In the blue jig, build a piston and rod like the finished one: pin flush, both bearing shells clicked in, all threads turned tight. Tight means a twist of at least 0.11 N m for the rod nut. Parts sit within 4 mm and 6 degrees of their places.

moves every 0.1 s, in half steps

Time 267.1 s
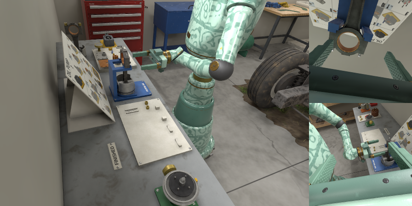C539 R500542521527539412405495469110e519556624 L489612455409506459542506409100e574592417

L512528469523494468489
L511528468522494469500
L511528468521492468489
L511528468522492466500e507484480
L512528469521492468489e504482478
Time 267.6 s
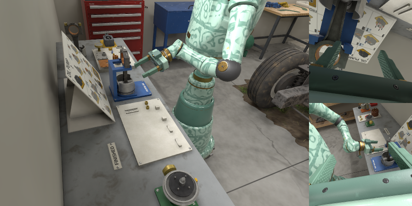C539 R500542521527539412405495469110e519556624 L492620447419541458550510414078e578588411

L514526471522494469500e504482478
L515526472522494469489e504482478
L514526471523492468500e501482478
L513526472522492466489e497480480
L514526473522494466500
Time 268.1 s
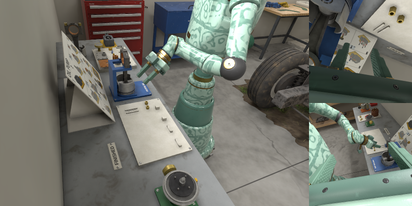C539 R500542521527539412405495469110e519556624 L495626440435567464557511419045e578583406

L515526472522494466490
L517526473523492468500
L517524473523492468491
L516522475521494468500
L516524475521494468500
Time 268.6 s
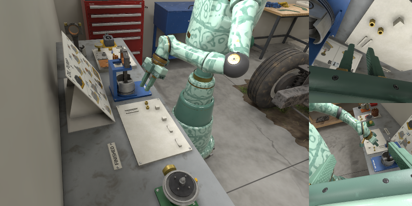C539 R500542521527539412405495469110e519556624 L500633432463590478566508425026e577577401

L517524473522494466500
L517522473523492468500
L516518477521494471500
L515516479517494473500
L513512482515496476500
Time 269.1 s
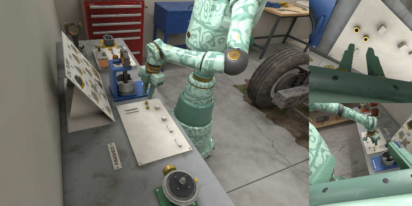C539 R500542521527539412405495469110e519556624 L504639426491599494572502430026e573574399

L511510488513496482500
L507506493507498490500
hold
hold
hold
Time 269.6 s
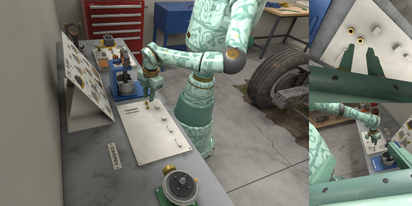C539 R500542521527539412405495469110e519556624 L505640424500600500573500432026e572573399

L502514501500498500500
L503532502
L502544504500498500500
L502546501
L500540500
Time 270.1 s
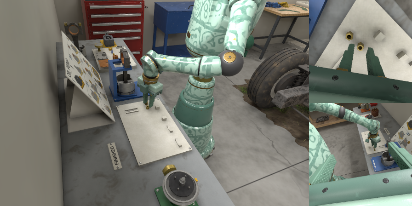C539 R500542521527539412405495469110e519556624 L505649424500600500574500433026e572577402

L500530500
L500516500
hold
hold
L500500500500500500474
hold
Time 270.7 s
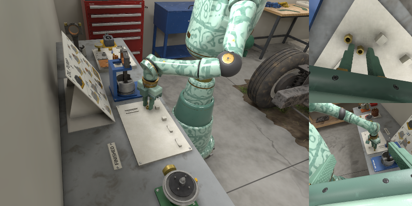C539 R500542521527539412405495469110e519556624 L505653424500600500574500433014e572579403

L502498501
hold
hold
hold
L500482500
L500462500
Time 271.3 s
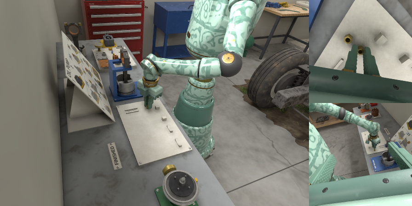C539 R500542521527539412405495469110e519556624 L505652424500600500574500433013e572578403

L499444504500498500500
L499436514
L497424532500494500500
L492416546500492500500
L492410556501492498500
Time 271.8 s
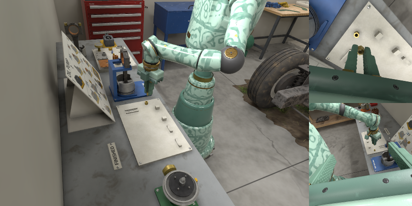C539 R500542521527539412405495469110e519556624 L505636429499600500576500435013e570572399

L491408560501490498500
L487408562501488498500
L480410565501488498500
L470412565500488500500
L459418564500488500500
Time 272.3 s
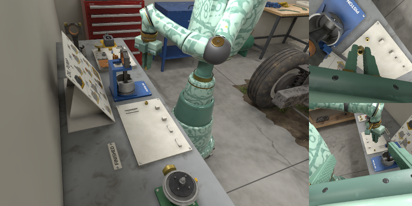C539 R500542521527539412405495469110e519556624 L500610446500600499583500444013e554565400

L444428563503488500500
L431436561503486500500
L419450557500486500500
L414462551499488502500
L421470544500488503500
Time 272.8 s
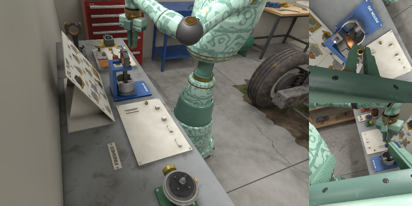C539 R500542521527539412405495469110e519556624 L483595460501600499588499453013e532555414

L437480536502490501500
L459500522502494501500
L481518509
L496516502
L501506498
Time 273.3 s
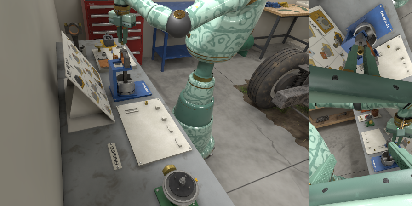C539 R500542521527539412405495469110e519556624 L471595467500600500591500458013e526554422

hold
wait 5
L500500500
hold
hold
hold
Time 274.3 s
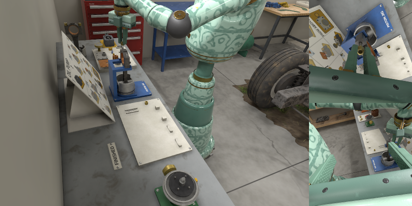C539 R500542521527539412405495469110e519556624 L471595467500600500591500458013e526555422

L500502500500492500500
L500506500500484500500
L502508501500486500500
L502508501501490498500
L502510501
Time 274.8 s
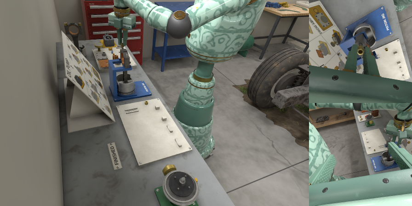C539 R500542521527539412405495469110e519556624 L471597467501600500594499467013e526555422

L500512500500498500500
L500514500
L500512500500506500500
L503508500500544500500
L503502500500584500500
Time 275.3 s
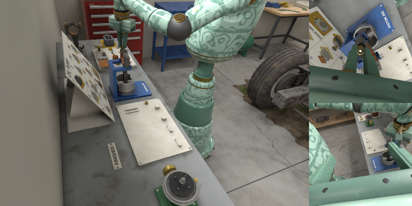C539 R500542521527539412405495469110e519556624 L471600467501600500586500448013e527557423

L503500500500604500500e505522511
L503502500500608500500
L503502500500608500500
L503502500500608500500e504524515
L501502498500608500500
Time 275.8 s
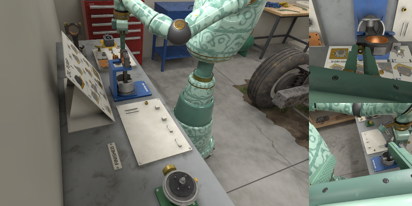C539 R500542521527539412405495469110e519556624 L471600467501600501504501400013e528562426

L501502498500608500500
L501502498500606500500e501506506
L501502498500608500500e498498499
L501502498500610500500
L501502498500608500500e500498497
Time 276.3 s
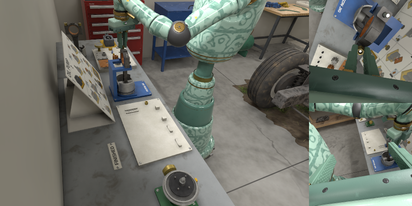C539 R500542521527539412405495469110e519556624 L471600467501600501419501442013e528564427

L503502500500608500500
L503500500500608500500e500498500
L500502500500608500500
L500502500500608500500e497498500
L502502501500608500500
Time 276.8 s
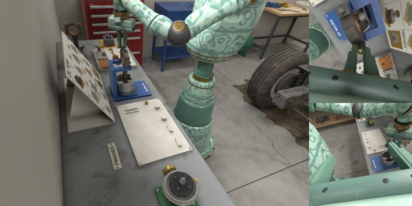C539 R500542521527539412405495469110e519556624 L471600467501600500407501536013e528564427

L503502500500610500500e500500500
L502500501500608500500e500496497
L503500500500608500500
L502500501500610500500e500500500
L502500501500608500500
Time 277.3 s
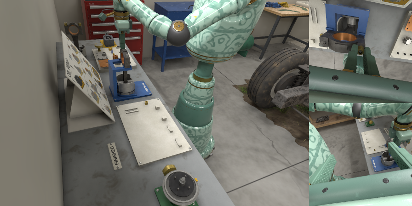C539 R500542521527539412405495469110e519556624 L471600467501600500480500598013e528564427

L503500500500608500500e500500500
L503500500500608500500
L503500500500610500500e500500500
L503500500500608500500
L503500500500608500500
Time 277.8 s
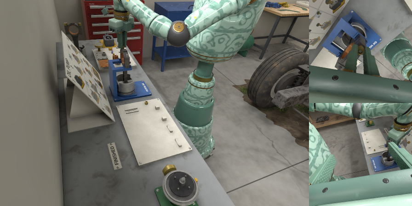C539 R500542521527539412405495469110e519556624 L471600467501600500571499571013e528565428

L503500500500604500500
L503500500500586500500
L503500500500564500500
L503500500500536500500
hold
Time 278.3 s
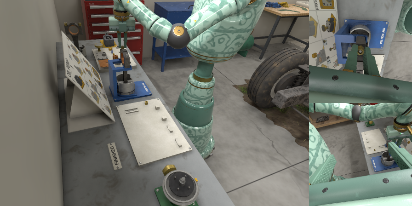C539 R500542521527539412405495469110e519556624 L471600467501600500598499519013e529568431

hold
hold
L501500498500500500510
L501498498500500500508
L501496498
L501494498500490500500
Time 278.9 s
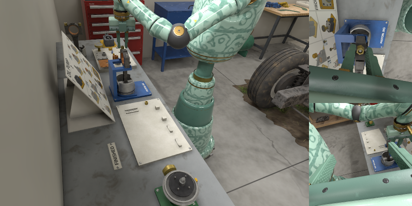C539 R500542521527539412405495469110e519556624 L471600467501600500598499519021e529568430

L501496498500452500500
L502498501500412500500
L502500501500390500500
L500498500500386500500
L500498500500386500500e497482488
